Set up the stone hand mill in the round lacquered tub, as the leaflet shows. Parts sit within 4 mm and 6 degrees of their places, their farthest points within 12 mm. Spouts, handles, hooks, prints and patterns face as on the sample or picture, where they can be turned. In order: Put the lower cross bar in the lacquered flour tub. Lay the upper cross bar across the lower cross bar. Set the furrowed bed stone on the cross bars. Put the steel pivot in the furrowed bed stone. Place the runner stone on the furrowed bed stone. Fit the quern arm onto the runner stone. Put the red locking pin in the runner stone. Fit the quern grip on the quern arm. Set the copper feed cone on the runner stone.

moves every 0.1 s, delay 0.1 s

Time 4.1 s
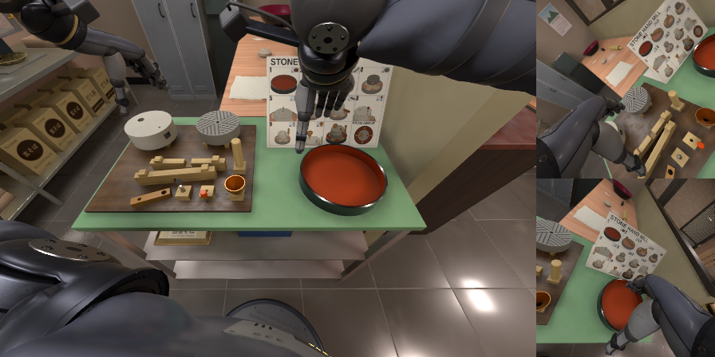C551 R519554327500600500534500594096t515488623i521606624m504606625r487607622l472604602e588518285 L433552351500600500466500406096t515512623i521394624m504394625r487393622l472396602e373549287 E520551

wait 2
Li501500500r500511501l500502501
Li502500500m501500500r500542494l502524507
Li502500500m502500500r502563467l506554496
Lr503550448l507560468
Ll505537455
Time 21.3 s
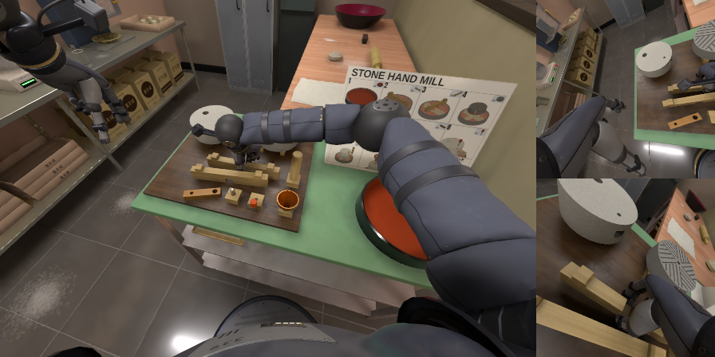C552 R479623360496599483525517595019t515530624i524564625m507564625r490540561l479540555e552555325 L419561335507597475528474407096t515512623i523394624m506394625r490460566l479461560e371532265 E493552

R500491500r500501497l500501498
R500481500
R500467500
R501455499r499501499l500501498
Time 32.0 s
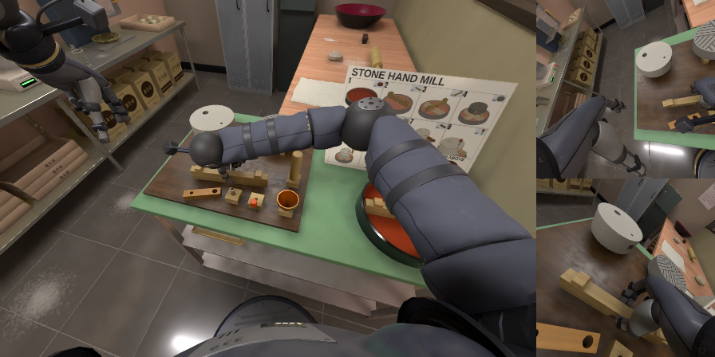C552 R469617350500600500515500599021t515527624i524563626m506565625r490540566l479539560e545554325 L419561335507597475528474407096t515512623i523394624m506394625r490460566l479461560e371532265 E493552

Rt500499500m500496500
Rt500501499i499498499m499500500
Rt500509498i500494499m500498499r500500499l500500499
R500499500t501516496i499492498m500496498r500500497l501500497
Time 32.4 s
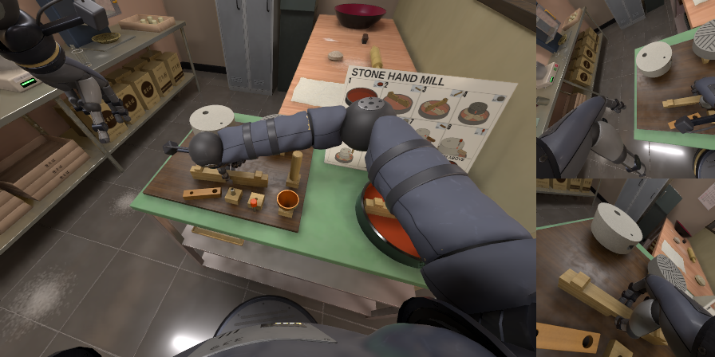C552 R469617350500600500515500599021t515526624i523562625m506562625r490540566l479539560e545553325 L419561335507597475528474407096t515512623i523394624m506394625r490460566l479461560e371532265 E493552

R500491500t501519495i499490497m500493497
R500481500r500500497l501501497
R501468500500501500500t502517495m499492497r500500497l501500497
R505457500500502500500i498490497r500500497l500500498
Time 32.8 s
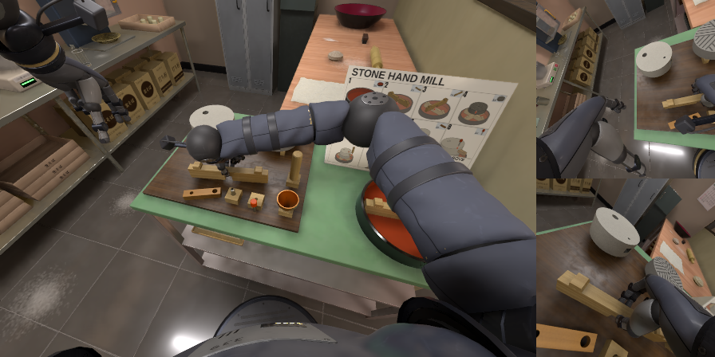C552 R469611350500600500515500599018t515529624i524561626m506562625r490540562l479540556e545551325 L419561335507597475528474408096t515512623i523394624m506394625r490460566l479461560e371532265 E493552

R515452499500506500500r500500497l500500498
R526453498500511500500
R537459498500515500500r500501497l500501498
R545466498499518500500e527463494
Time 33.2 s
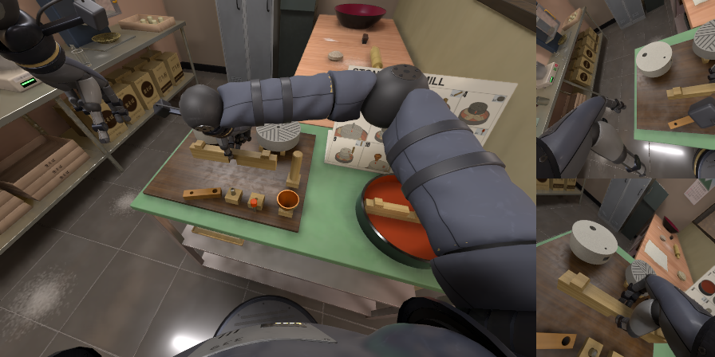C552 R477591350500600501527500596018t515529624i524561626m506562625r490540559l479540554e550540325 L419561335508597475528474407096t515512623i523394624m506394625r490460566l479461560e371532265 E493552

R550474498499521500500e529449488
R553479498500522499500m500493497r499501499l500501499e528447483
R555485497500523499500e529456481
R557490497499524500500e530467481
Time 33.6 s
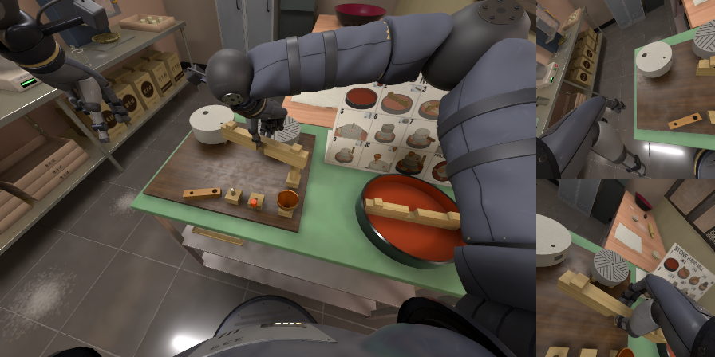C552 R499580349500600501555500583018t515529624i524561626m506562625r490541557l478541552e563522320 L419561335508597475528474407096t515512623i523394624m506394625r490460566l479461560e371532265 E493552

R558495498499524500500t503517495r500501499l500501499e531478483
R558499498500524499500e529484484
R557503498500524499500e529488484
R557506497499524500500e532497486
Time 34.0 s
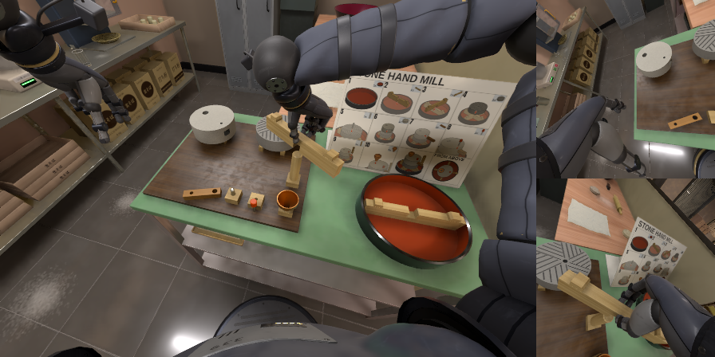C552 R524578347500600501581500558018t515529624i524561626m506562625r490542556l478542551e577511312 L419561335508597475528474408096t515512623i523394624m506394625r490460566l479461560e371532265 E493552

R556512497499524500500e533507490
R553519498500522499500e530512492
R545526498500519499500
R535529498500515499500
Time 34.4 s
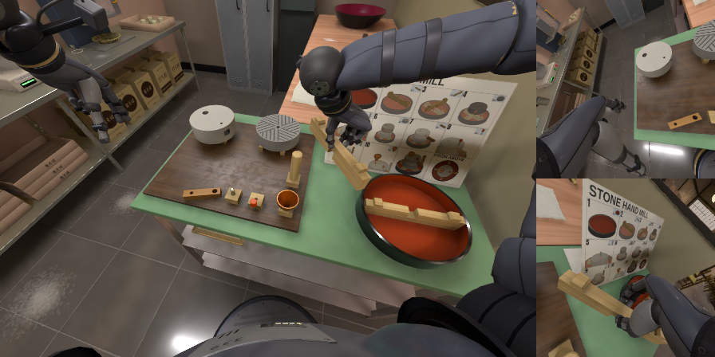C552 R548585346500600500596500527018t515529624i524561626m506562625r490542556l478542551e591512307 L419561335507597475528474408096t515512623i523394624m506394625r490460566l479461560e371532265 E493552

R521526499500509499500
R509520500
R502510500500501500500
hold
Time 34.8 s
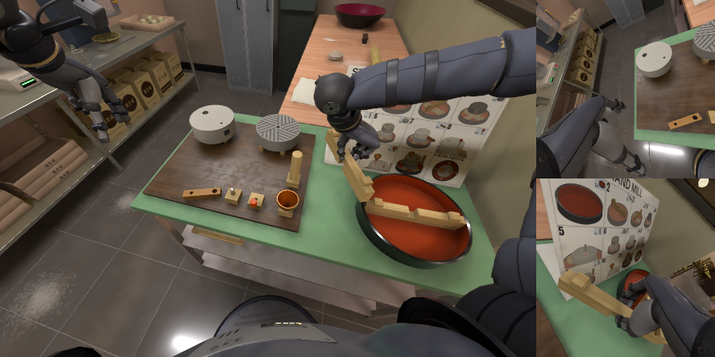C552 R556595346500600500599500516018t515529624i524561626m506562625r490542556l478542551e596518307 L419561335507597475528474408096t515512623i523394624m506394625r490460566l479461560e371532265 E493552

Ri498489496r500501500
hold
hold
hold
B500500496
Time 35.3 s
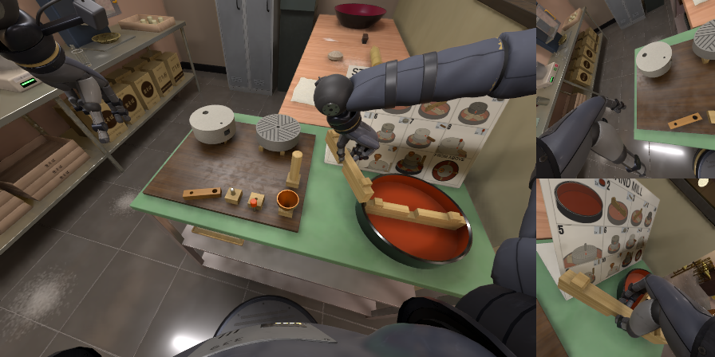C552 R556595346500600500599500516018t515529624i523561626m506562625r490543556l478542551e596519307 L419561335507597475528474407096t515512623i523394624m506394625r490460566l479461560e371532265 E493552

B500500484
B500500468
R502500499 L502500501 B500500453
R503501499 L503499501 B500500441
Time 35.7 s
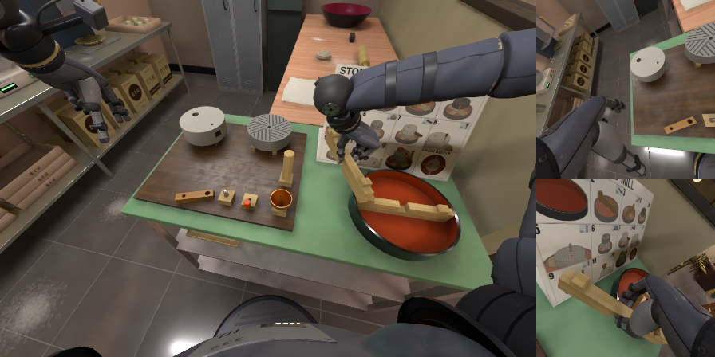C552 R556595346500600500599500516018t515529624i523561626m506562625r490543556l478542551e595519309 L419561335508597475528474407096t515512623i523394624m506394625r490460566l479461560e371532263 E493552

B500500434
L501499500 B500500433
R500499499 B500500436
L500500499 B500500443
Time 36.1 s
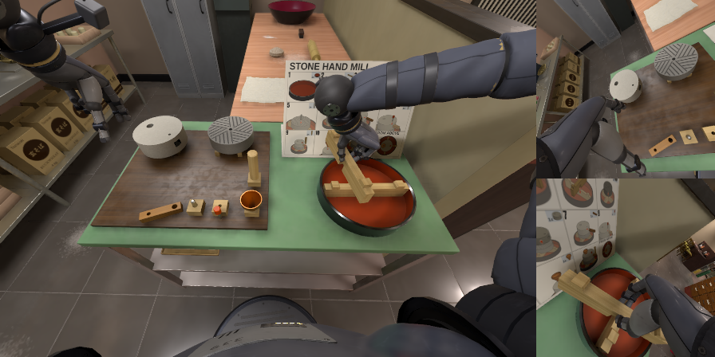C552 R556596346500600500599500516018t515529624i523561626m506562625r490543556l478542551e594519309 L419561335507597475528474408096t515512623i523394624m506394625r490460566l479461560e370532262 E493552

B500500453
L499500499 B500500467
R499499500 B500500483
R497499501 L497500498
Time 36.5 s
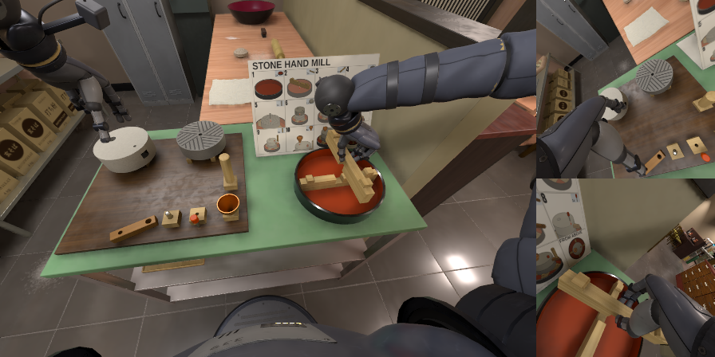C552 R556596346500600500599500516018t515529624i523561626m506562625r490543556l478542551e596519308 L419561335507597475528474408096t515512623i523394624m506394625r490460566l479461560e371532265 E493552

hold
hold
hold
hold
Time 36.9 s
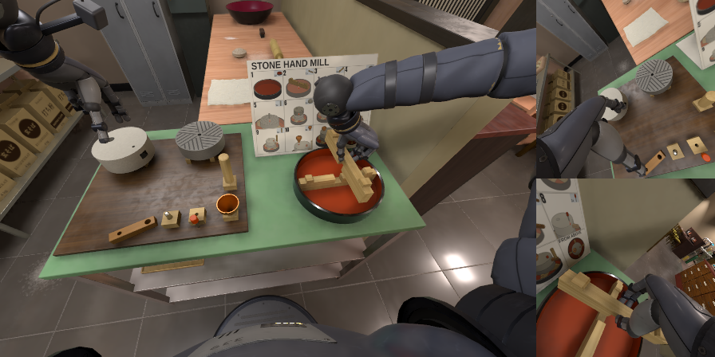C552 R556595346500600500599500516018t515529624i523561626m506562625r490543556l478542551e597519307 L419561335508597475528474407096t515512623i523394624m506394625r490460566l479461560e372532265 E493552

hold
R500499499
hold
L500500500
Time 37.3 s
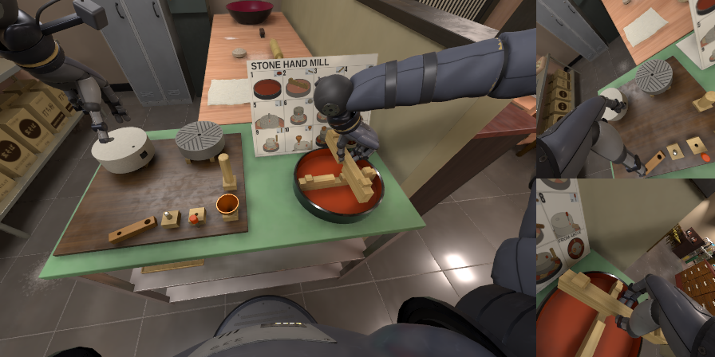C552 R556595346500600500599500516018t515529624i523561626m506562625r490543556l478542551e596519307 L419561335507597475528474407096t515512623i523394624m506394625r490460566l479461560e371532265 E493552

hold
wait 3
R500504500
R500509500
R499515501
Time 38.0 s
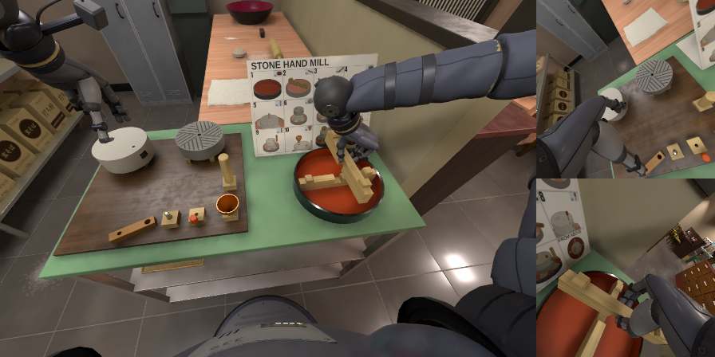C552 R556597346500600500599500516018t515529624i523561626m506562625r490543556l478542551e596519308 L419561335507597475528474407096t515512623i523394624m506394625r490460566l479461560e371532265 E493552

R499518501501500500500
R499516500
R499511500
R500505500
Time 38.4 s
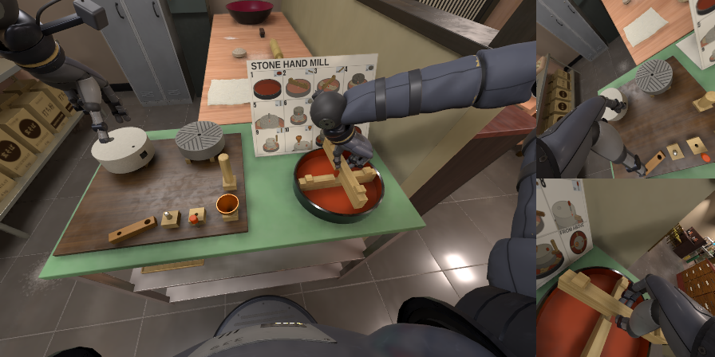C552 R556604346500600501599500516018t515529624i523561626m506562625r490543556l478542551e595523310 L419561335507597475528474408096t515512623i523394624m506394625r490460566l479461560e371532265 E493552

R500501500
hold
hold
hold
R500504500500501500500
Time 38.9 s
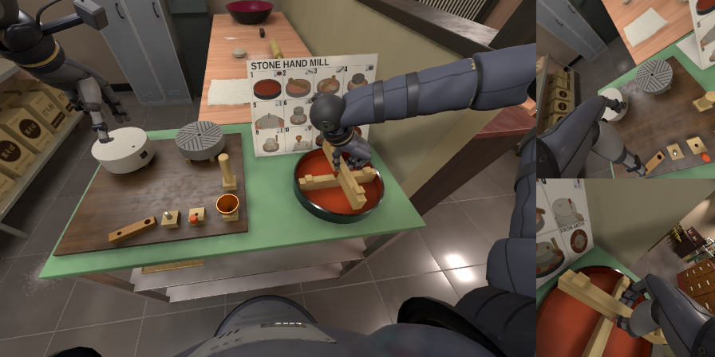C552 R556605346500600501599500516018t515529624i523561626m506562625r490543556l478542551e595523310 L419561335507597475528474407096t515512623i523394624m506394625r490460566l479461560e371532265 E493552

R500508500
R500509499
R500508499
hold
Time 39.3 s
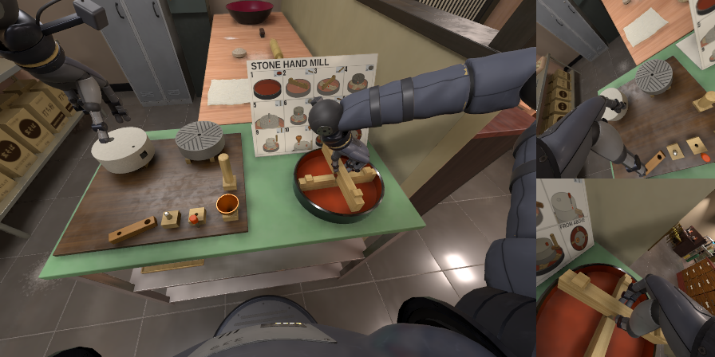C552 R556608346500600501599500515018t515529624i523561626m506562625r490543556l478542551e594525311 L419561335507597475528474408096t515512623i523394624m506394625r490460566l479461560e371532265 E493552

R500502500
hold
hold
hold
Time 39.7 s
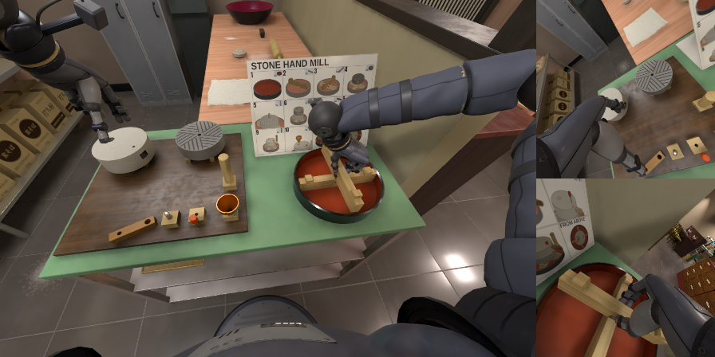C552 R556609346500600501599500515017t515529624i523561626m506562625r490543556l478542551e594525311 L419561335507597475528474407096t515512623i523394624m506394625r490460566l479461560e371532265 E493552

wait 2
R499504500501500498500
R499507500
R500510499 L500500500
R500512500500499499500
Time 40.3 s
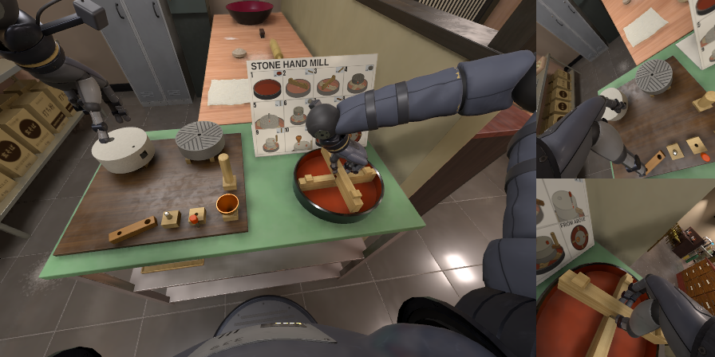C552 R555610347502600502599498515017t515529624i523561626m506562625r490543556l478542551e593526312 L419561335507597475528474407096t515512623i523394624m506394625r490460566l479461560e371532265 E493552

R500513500
R501512500
R500509500i498488496
hold
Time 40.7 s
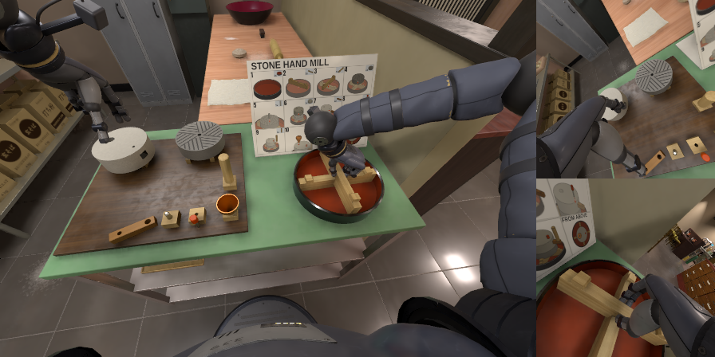C552 R555614347503600502599497516017t516529624i524561626m506562625r490543556l478542551e592528313 L419561335507597475528474407096t515512623i523394624m506394625r490460566l479461560e371532266 E493552

hold
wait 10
R501503499t501509498i499493498m500496499
R501500499t500501500i500499500m500499500
R500496500499500500500t500499500i500501500m500501500
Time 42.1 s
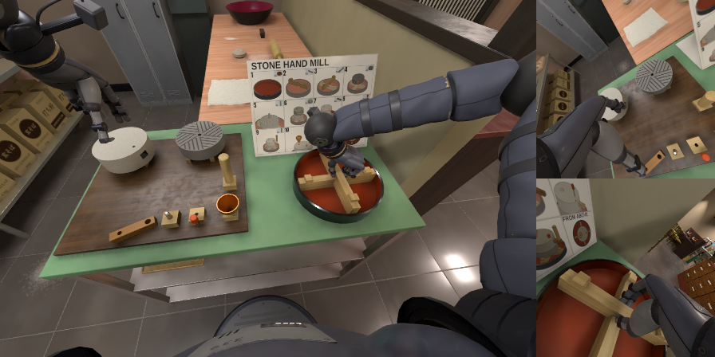C552 R555614347502600503599497516018t516529624i523561626m506562625r490543556l478542551e592528314 L419561335508597475528474407096t515512623i523394624m506394625r490460566l479461560e371532266 E493552

R499492500498500501500t500498500i500503500m500503500
R499489500499500502500t500497500i500504500m500504500
R499489500499500502500t500504499i500496499m500498499r500497510l501497509
R499493500t500511498i500492498m500494499r500497508l501497507
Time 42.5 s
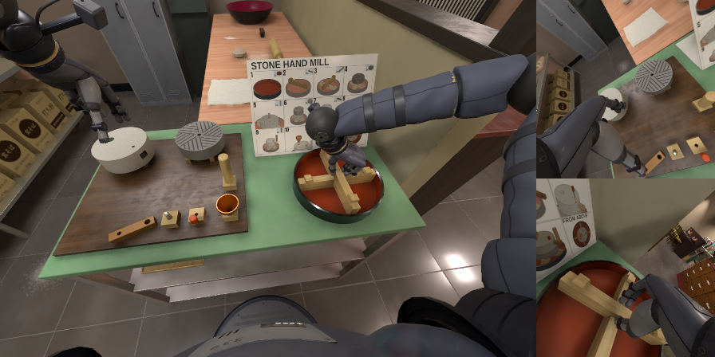C552 R555611346501600501599499516024t516526624i523565626m506565625r490543556l478542551e593527312 L419561335507597475528474408096t515512623i523394624m506394625r490460566l479461560e371532265 E493552

Rt501517496i499489497m500491497r500499503l501499503
Rt499502501i500496501m500497501r500500503l500500502
Rt499498502m500498502
R500499500t499497502i501498501m500498502
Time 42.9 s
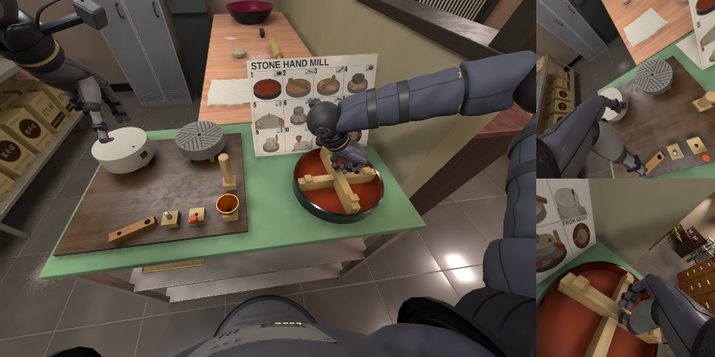C552 R555609346500600500599500516003t516538622i523555624m506558624r490540563l479539557e594526312 L419561335507597475528474407096t515512623i523394624m506394625r490460566l479461560e371532265 E493552

Rt500503501i500494500m500495500
R500500500t500505500m500494499
R500501500t500505500m500494500
R500505500t500506500i500498499
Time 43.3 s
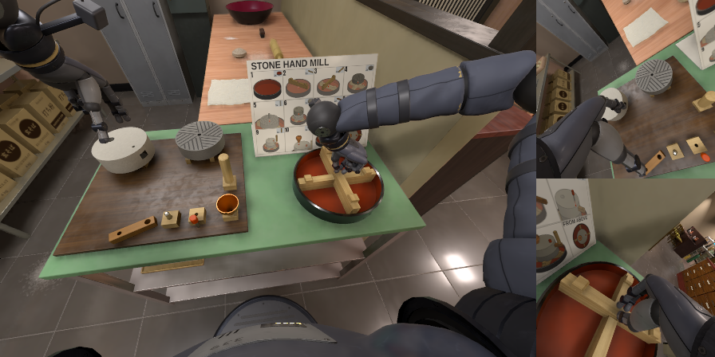C552 R555609346500600500599500516001t515537625i524552626m506554625r490540566l479539559e594526312 L419561335507597475528474407096t515512623i523394624m506394625r490460566l479461560e371532265 E493552

R500509500t500503499i500498499m500499499e497501502
R500512500t501510496i499495498m500496497r500500498l500500499
R501514500t501508497i499494498m500497498r500500497l500500498
R502515500r500500497l501500497
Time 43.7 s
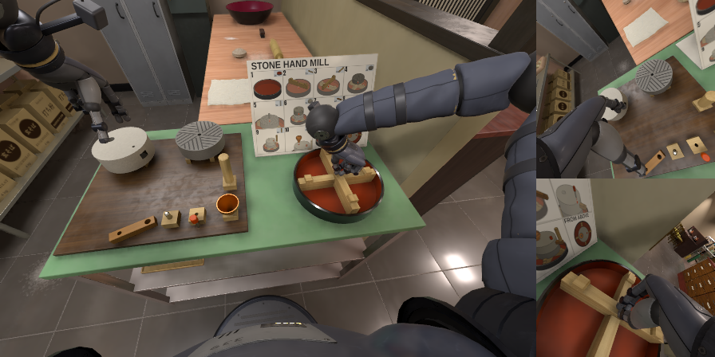C552 R554612347500600500599500516000t515541624i524550625m506551624r490540566l479539559e593527313 L419561335508597475528474407096t515512623i523394624m506394625r490460566l479461560e371532266 E493552

R501514499t501508498i499498499m499497499r500500497
Ri498497499l500501498
Rt502509497m499496498r500501498l500501498
Rt502510496i498495498m500495498r500501498
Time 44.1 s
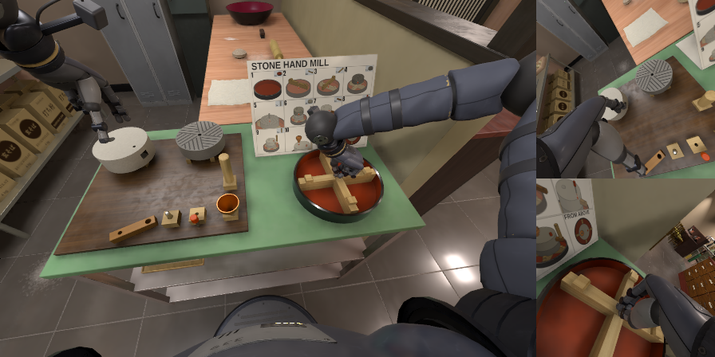C552 R555614347500600501599500516000t514543624i524549625m506551625r490540562l479539556e593528314 L419561335508597476528475407096t515512623i523394624m506394625r490460566l479461560e372532266 E493552

Rt502511496r500501498l500501498
Rt502512495i499494497m500494497r500501498
hold
Rt502514494i498493497m499493496r500501498l500500498
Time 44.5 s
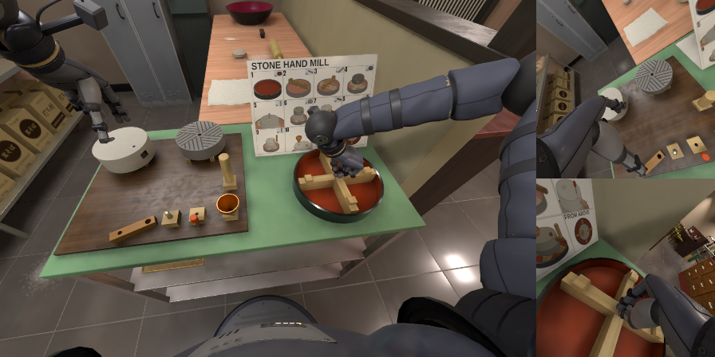C552 R555614347500600501599500516000t515543623i524549625m506550624r490542559l478541553e593528314 L419561335508597476528474407096t515512623i523394624m506394625r490460566l479461560e372532266 E493552

R501510500t502515494r499501498l500501498
R501509500 Lt500496501i500507501m500504500
R501502500r500501498 L501502505499497499500t500488501i500515501m500512500
R500494500i498494498m500494497 L501505510497493498500i500514501m500512500
R492482504499501503500t501502498i500504500m500504500r500499501l501499501 L500509514495488497500t500488500i501505500m500512500
R482472508500502506500t500479502i502522502m501521502r500498504l500499503 L499512517495484495500t500495500i501504500m500505500
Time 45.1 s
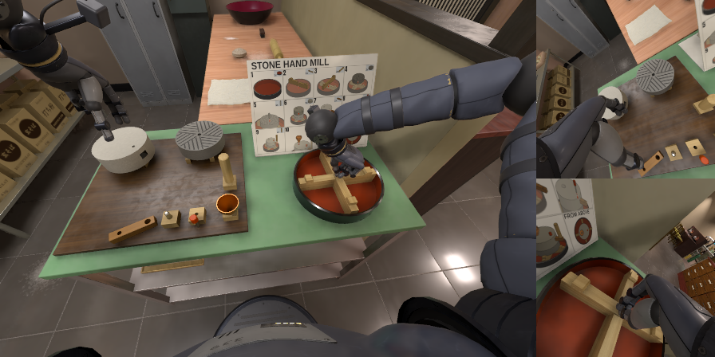C552 R554613347500600500599500516000t515543623i524549625m506550624r490543556l478542551e593527313 L419562336510596474532472410081t515502624i523408626m506404625r490460566l479461560e372532267 E493552

R469472514501502509500t500464501i503537501m501531501r500498508l500498504 L498515520494481494500t500498500i500499500m501500500
R458476519502503512500t500465501i500531500m500531500 L498517524494478493500t500489500i499506500m500505500r500500499l500500499
R453481522502503515500i498519498m499519499 L498519526494477491500t500498500i500501500m500503500r500499500l501500500
R451484523502503516500r500500502l500500502e480498508 L498519525495477491500t500488500i500505500m500506500r500500499l500500499
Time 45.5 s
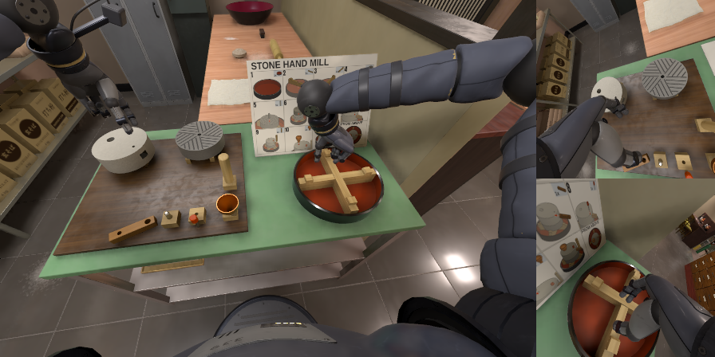C552 R541601353486599502598513512052t515513625i526582627m507580626r490541563l478540555e588524314 L419568345527592471553460425070t515495624i523411626m506409625r490460566l478461559e376533275 E493552

R451486522502503516500r500500502e477499509 L499518523496477491500t500503500i500499500m500499500r500500501l500500501
R450487522503503515500m500501500 L499517522497477490500t500504500m500499500
R450489523503503516500l501500502 L498517523498477489500
R450491523503504516500 L498518523498477490500
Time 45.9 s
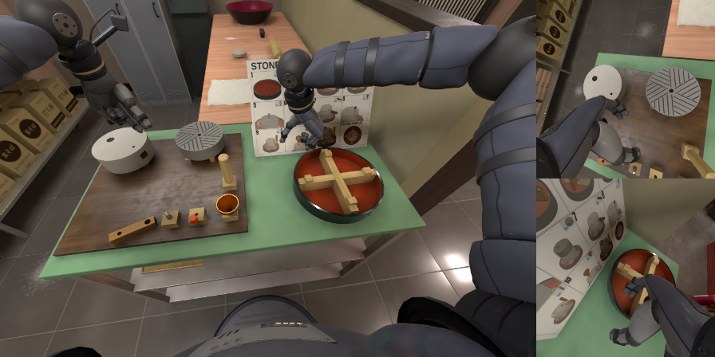C552 R518595363464593506593536509068t515505624i524589625m506588625r490541566l478540557e578524318 L419576356550584478568446450064t515492625i523413626m506412625r490460566l479461560e380537281 E493552

R450493523504504516500 L499518523499477490500
R449494522504503516500l500500501 L500518522501477490500
R449495522504503516500l500499501 L500518521502477489500
R449497523504504516500 L500518521502477489500
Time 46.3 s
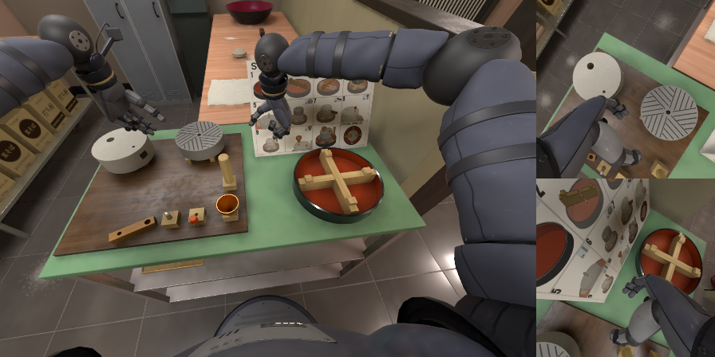C552 R494591373443581513582557506069t515505624i524589625m506588625r490541566l479540559e566529322 L420584367567574498572434477067t515494624i523412626m506412625r490460567l479461560e383542285 E493552

R449500523505504516500 L500518522503477490500
R450503523505503515500 L501517521504477491500
R455507521505503514500 L501516519504479492500e500507500
R462511517504503512500 L500514516504482493500
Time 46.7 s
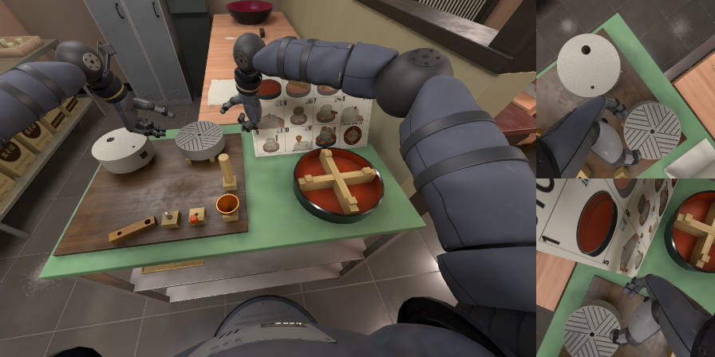C552 R471590384427565520567574506069t515505624i524589625m506588625r490541566l478539560e552536324 L420591378574562526565424498067t515494624i523412626m506412625r490460567l479461560e383548286 E493552

R475513511503502508500 L501509511503487495500
R487513506502501504500 L501506507502492496500
R496508503 L501503504502496498500
R500503500501500501500
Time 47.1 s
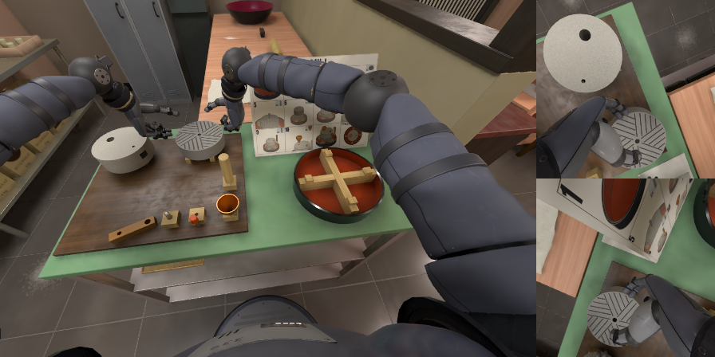C552 R459594389420555525558581507069t515505624i524589625m506588625r490541566l478539560e543543324 L420595384572555543558419507067t515494624i523412626m506412625r490460567l479461560e384550286 E493552

hold
hold
R500500500
hold
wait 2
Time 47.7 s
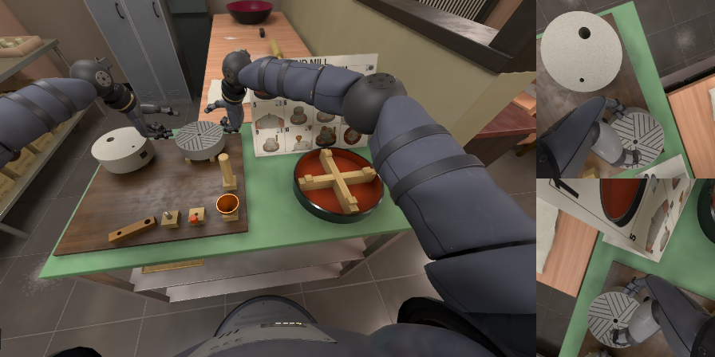C552 R458595389419553526557582507069t515505624i524589625m506588625r490541566l478539560e543543324 L420596385571553545557418507067t515494624i523412626m506412625r490460567l479461560e383550286 E493552

R500507500 L500507500
R500516500 L500516500
R499525500 L500525500
R499531501 L499530500
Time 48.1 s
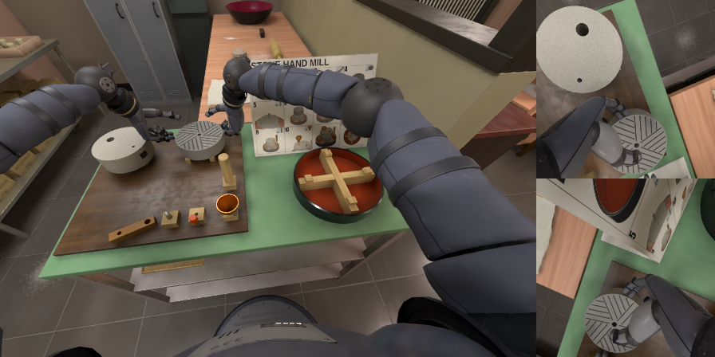C552 R458600390419553526557582508069t515505624i524589625m506588625r490541566l478539560e543545324 L420600385571553545557418507067t515494624i523412626m506412625r490460567l479461560e383552286 E493552

R500532501 L499532500
R500529500 L501528500
R495519499 L505519501
R491509498 L509509501
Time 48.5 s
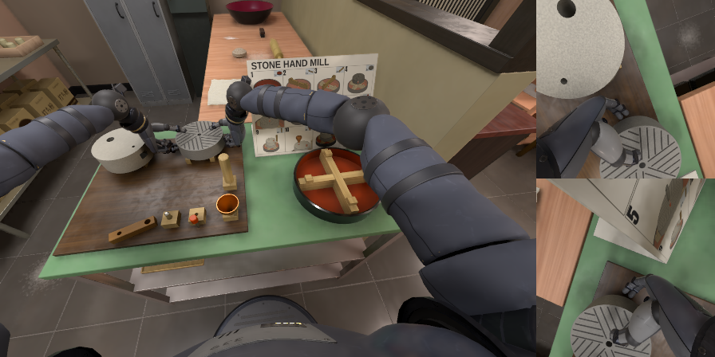C552 R457613390419553525557582507069t515505624i524589625m506588625r490541566l478539560e542553324 L420613385572553545557418507067t515494624i523412626m506412625r490460567l479461560e384558286 E493552

R489503498 L511502501
R490500499 L510500501
R494499499 L506500501
Lm500499500
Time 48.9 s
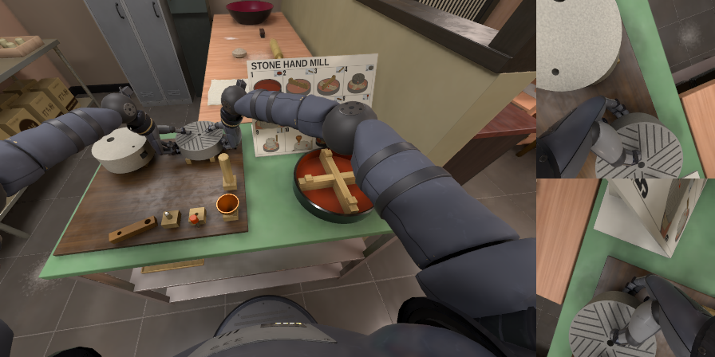C552 R454615390420554526557582507069t515505624i524589625m506588625r490541565l478539560e537555323 L424615385571554546557418507067t515494624i523412626m506412625r490459566l479461560e385559287 E493552

Rr500499501 L505500500
Rt500505500i500495500m500496500 Lt500496500i500503500m500504500
Rt500506500i500494500m500495500 Lt500495500i500509500m500505500
Rt500506500i500494500m500495500 Lt500495500i500504500m500505500
Rt500505500i499500500m500495500 Lt500496500i500498500m500505500
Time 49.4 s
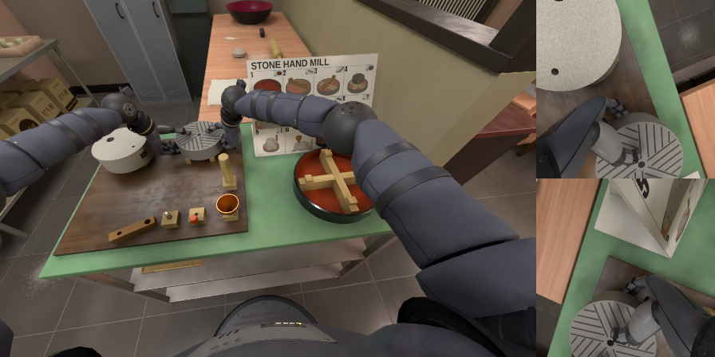C552 R454615389419553525557582508062t515508624i524585625m506585625r490541565l478539560e537555323 L424615385571553545557418507061t515492624i523415626m506415625r490459566l479461560e385559287 E493552

Rt500504500i500501500m500495500 Lt500499500i500500499m500501500r500500501
Rt500508500i500495500r500499500 Lt501483498i500509499m500507498r500500499l500500498
Rt502525496i499484499m500490498r500500498l501501498 Lt501479497i499511499m500508498r500500497l501500497
Rt503540489i498477497m500482495r500500497 Lt501477497i499513499m500510498r500500497
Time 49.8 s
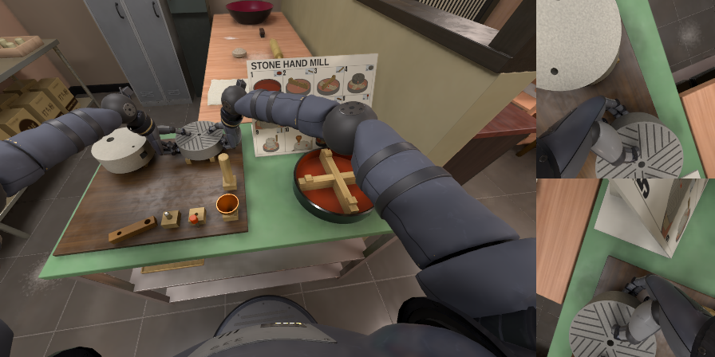C552 R454615389419553525557582508055t515512624i524585625m506580625r490541565l479539560e537555323 L424615385572553545557418507054t516488624i524417625m506421625r490459565l478461559e385559287 E493552

Rt503543487i498476496m499481494l501500497e498504499 Lt501477496i499514499m500510498r500500497l501500497
Rt503540488i498474496m499480494r500500497l500500498 Lt501476496i499515499m500511498r500500497
Rt502534491i499479497m499483495l500500498 Lt501475496l500499498
Rt501526494i499482498m500487497r500500497l500500498 Lt501474495i499516498m499512497r500499498l500499498
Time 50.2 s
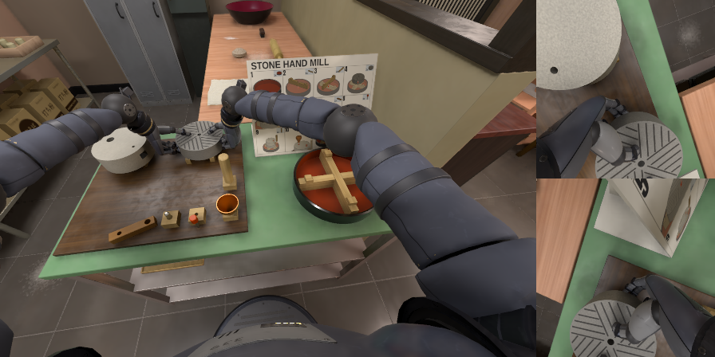C552 R454615389419552526556583508051t516516624i524584625m506579625r490541562l479539556e538556323 L424615385572553546556418507053t516487624i524417625m507421625r490459561l479461556e385559287 E493552

Rt500518497i499487499m500491498l501501498 Lt501473494i499517498r500499498
Rt500513499i499489500m500493499r500501497l501501498 Lt501472494m499513497r499499498l500499498
Rt499509499i499491500m500495499l500501498 Lt501473495m500512498r499499497l500499498
R497498499t499506500i500493500m500497500r500501497l500500498 L503499500t500478497i499513499m500510498
R497493499t499508499i500491499m500496499l500501499e497502499 L504493501t500481497i499512499m500508498l500499498
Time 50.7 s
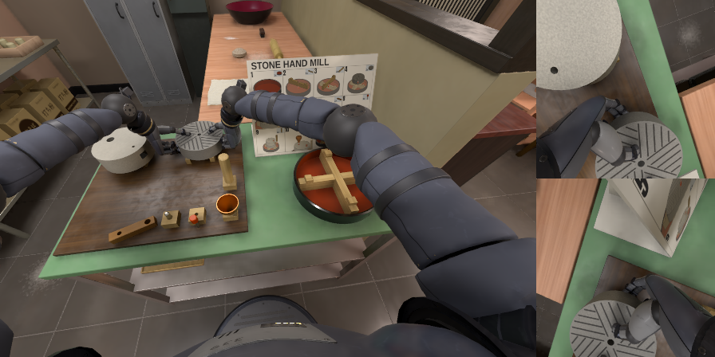C552 R454615389419553526556583507053t515514624i524584626m506580625r490542558l479541553e538556323 L424615385572553546556418507052t516487624i524417625m506422625r490457557l478459552e385559287 E493552

R498485498t500515498i499487499m500492498r499500500e501502500 L504486501t499485499i499510500m500506499
R499473498t501524495i498480498m500485496 L504473500500500501500t499489499i500510500m500506499r500500499
R501460497t502530492i498473496m500478494 L505460499t500487499i499515499m500511498
R505447494501501500500r500501499l500500499 L508448496502501501500t502480496i499522497m500517495
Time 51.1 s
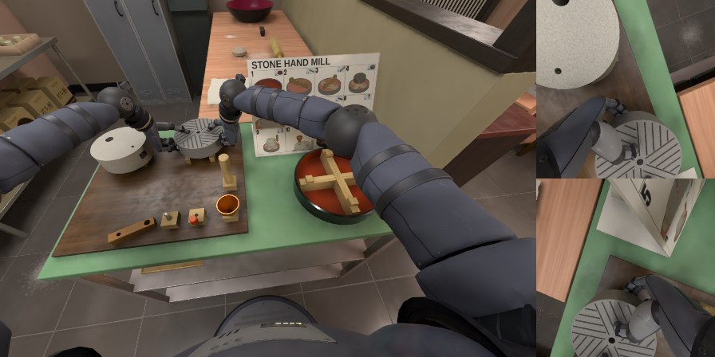C552 R454610388419554525557582506052t515518624i524587625m506582626r490542557l479541552e539556322 L425610384572554545556418509054t515484624i524413626m506418626r490457556l478458551e386557285 E493552

R510445492501502500500t502526494i498476497m499480494 L512444495502502501500t503471493i498526496m500521494
R516447490501502500500t502522495i498480498m499484496 L518446495501503501500t502470492i498526496
R522452488501503499500t501517497i499482499m500487497r500500499 L524452494500504501500t501471493i498524497
R528457485501505499500t500512498i500485499m500489498 L531457492501505502500t501474494i499520498m499517495
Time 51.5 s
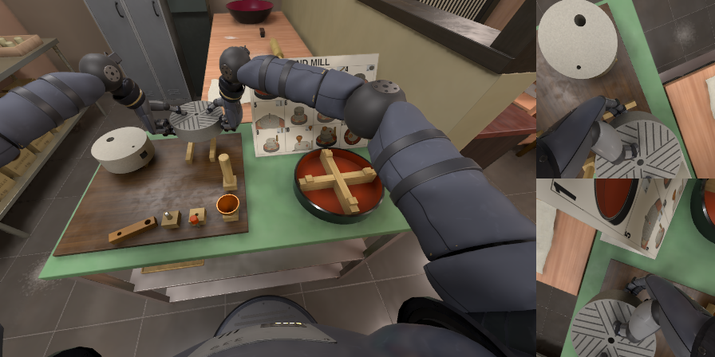C552 R459591386420553528556582504051t515518624i523587625m506582626r490543557l478541551e546546324 L430591383573553543556417507052t516484624i524414625m506419625r490457556l478458551e385550287 E493552

R533462481501506499500t499510499i500486500m500490498 L536461489501507502500t501478496i499518499m500514497
R538468479501506500500t499508499i499486500m500491498 L540468487501507501500t500483497i499516499m500512497
R540474478501507500500t499512498i499481499m500487497 L543474488502507501500t500487498i499515499m500511498
R542481477501507499500t500520496i498477498m500483496 L545480487501508501500t500488498i499515499m500510497e513488510
